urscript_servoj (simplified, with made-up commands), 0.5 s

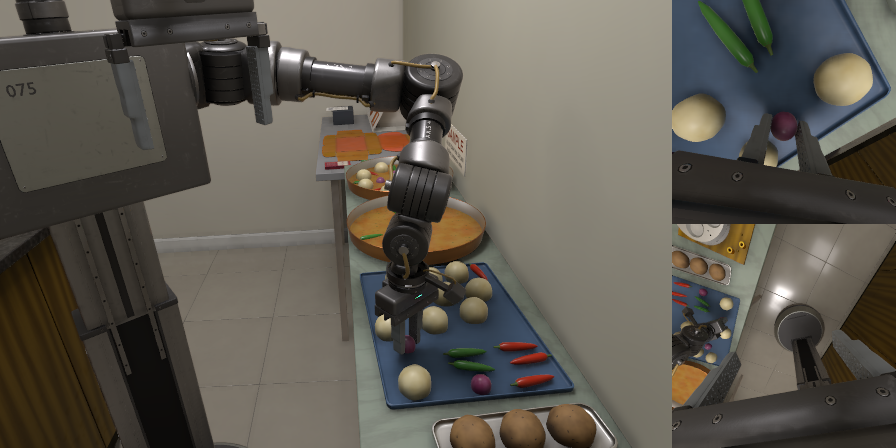R joints 149 -15 -131 79 -35 65 -163, 481 64 487, 0 0 -100, 0 -100 0, 110. L joints 82 50 -113 104 -62 -12 146, 448 364 36, 0 0 -100, 7 -100 0, 30. Torso joints 922. Base. Camera 909 -89 578, -74 51 -43, 59 80 -6
right: servoj([2.5954, -0.2688, -2.2898, 1.3776, -0.6132, 1.1365, -2.8523])
right: rq_move(0)
left: servoj([1.4236, 0.8761, -1.9808, 1.8235, -1.0798, -0.2152, 2.5489])
left: rq_move(186)
set_torso([0.922])
set_base([0.000, 0.000, 0.0000])

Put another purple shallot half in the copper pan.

right: servoj([2.5933, -0.2691, -2.2905, 1.3774, -0.6131, 1.1350, -2.8527])
left: servoj([1.5524, 1.2406, -2.0141, 2.0990, -1.1683, -0.2284, 2.4494])
left: rq_move(190)
set_base([0.000, 0.000, -0.0001])
